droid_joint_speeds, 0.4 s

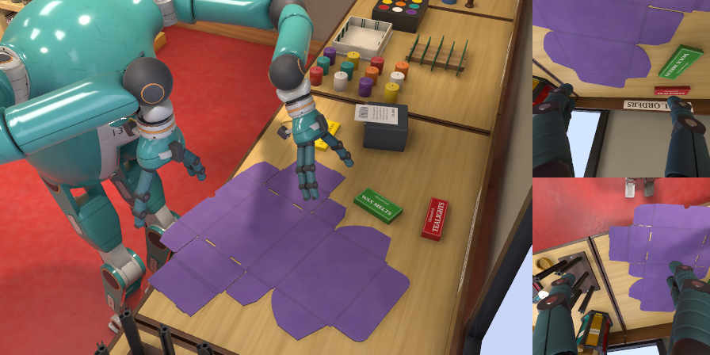R joints 106 68 -67 97 -75 101 145, 480 -214 268, 0 0 -100, 0 100 0, 126, tips 0 -75 146, 12 74 147, -12 74 147. L joints 93 48 -66 91 61 -72 -25, 644 84 172, 57 -12 -82, 6 99 -11, 126, tips 0 75 145, 12 -74 147, -12 -74 147. Torso joints 458. Base. Camera 1012 -659 933, -43 59 -68, 82 58 -1

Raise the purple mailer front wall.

[-0.01, -0.01, -0.01, -0.01, 0.00, -0.01, -0.01, 0.00, 0.000, 0.000, 0.000, 0.000, 0.000, 0.000, 0.000, 0.000, 0.000, -0.05, -0.04, 0.09, -0.33, 0.56, -0.35, -0.76, 0.00, 0.000, 0.000, 0.000, 0.000, 0.000, 0.000, 0.000, 0.000, 0.000, 0.003, 0.000, 0.000, 0.000]
